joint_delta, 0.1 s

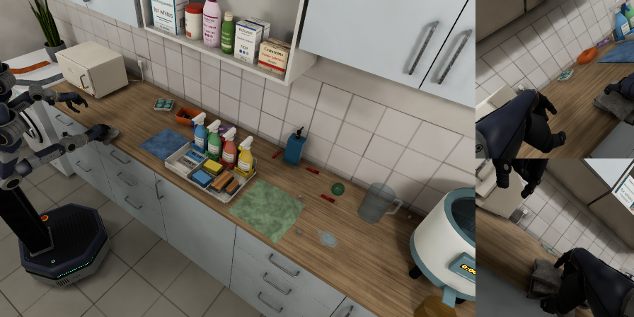R joints 34 -21 -58 96 -22 -6 4, 452 59 17, 62 27 -74, 68 29 67, 43, tips 15 7 125, 15 86 126, 6 44 74, -10 40 66, -21 39 59. L joints -32 -25 29 142 -2 -63 21, 383 214 122, 36 -3 -93, -93 -14 -35, 23, tips 15 -20 124, 15 -73 125, 7 -44 74, -10 -40 66, -21 -39 59. Torso joints 636. Base. Camera 334 -1471 1197, 41 58 -70, 85 -52 7

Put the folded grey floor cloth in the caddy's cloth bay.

R492497506508500496498496t500503500i500496500r500500500l499500499 L500500500500500500500499t500500500i500500500m500500499r500500500l500500500 B500500500
